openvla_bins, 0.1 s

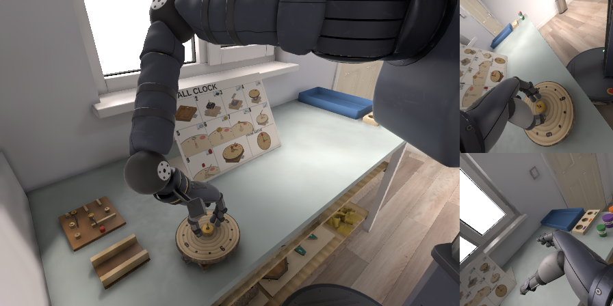R 554 -213 806, -93 14 35, 25 -48 84, 96, tips 15 -12 123, 21 106 124, 4 106 125, -13 107 122, -28 104 102. L -51 165 562, 0 86 52, -70 37 -61, 33, tips 15 -23 125, 24 -70 125, 6 -71 125, -10 -40 66, -22 -39 60. Base. Camera 497, 0 -85 -52

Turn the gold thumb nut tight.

128 128 128 128 128 128 255 128 128 128 128 128 128 128 128 128 128 128 128 128 128 128 128 128 128 129 91 105 73 128 126 128 128 130 128 128 130 128 128 128 128 128 128 128 128 128 128
